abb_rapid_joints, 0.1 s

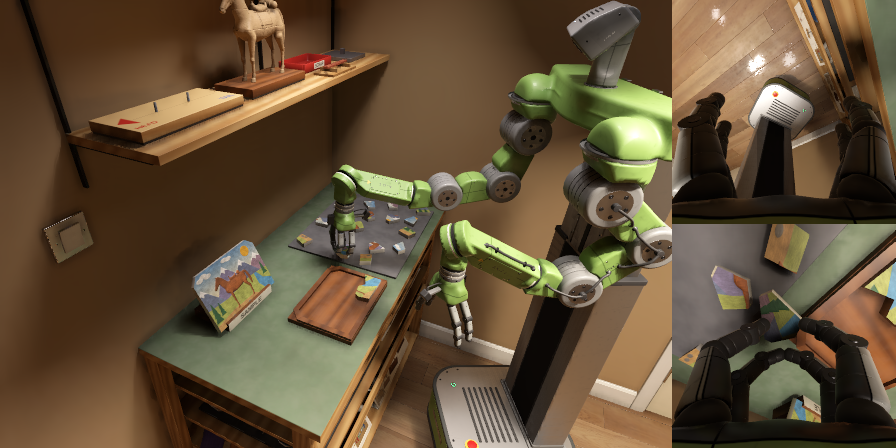R joints -1 14 53 37 136 126 29, 611 -184 882, 6 1 -100, -31 95 -1, 31, tips 19 -23 147, 18 24 147, -18 6 141, -18 -6 141. L joints -4 -50 80 87 110 159 -127, 357 181 908, 0 0 -100, 49 -87 0, 126, tips 18 74 147, 18 -74 147, -18 -74 147, -18 74 147. Torso joints 703. Base. Camera 653 965 1680, -2 -85 -52, -100 1 1
T_ROB_R: MoveAbsJ [-1.3,14.1,53.2,37.0,135.8,126.0,28.7], vmax, fine, tool0;
T_ROB_R: g_MoveTo 30.7;
T_ROB_R: Set_thumb [18.9,-22.5,146.6];
T_ROB_R: Set_index [18.4,24.2,146.8];
T_ROB_R: Set_middle [-18.4,5.9,140.7];
T_ROB_R: Set_ring [-18.4,-5.9,140.7];
T_ROB_L: MoveAbsJ [-3.6,-50.2,80.4,86.9,109.8,159.4,-127.0], vmax, fine, tool0;
T_ROB_L: g_MoveTo 126.1;
T_ROB_L: Set_thumb [18.4,74.0,146.6];
T_ROB_L: Set_index [18.4,-74.1,146.5];
T_ROB_L: Set_middle [-18.4,-74.1,146.5];
T_ROB_L: Set_ring [-18.4,74.1,146.5];
Set_torso [702.5];
Set_base [0.0,0.0,0.0];

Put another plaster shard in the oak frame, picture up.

T_ROB_R: MoveAbsJ [-7.8,10.8,56.1,38.0,135.6,127.7,22.3], vmax, fine, tool0;
T_ROB_R: g_MoveTo 16.1;
T_ROB_R: Set_thumb [18.8,-2.6,138.6];
T_ROB_R: Set_index [18.4,-3.0,135.7];
T_ROB_R: Set_middle [-18.4,-1.8,136.9];
T_ROB_R: Set_ring [-18.4,1.7,136.9];
T_ROB_L: MoveAbsJ [-3.6,-50.2,80.3,87.0,109.8,159.4,-127.0], vmax, fine, tool0;
Set_base [-0.2,-0.1,0.0];
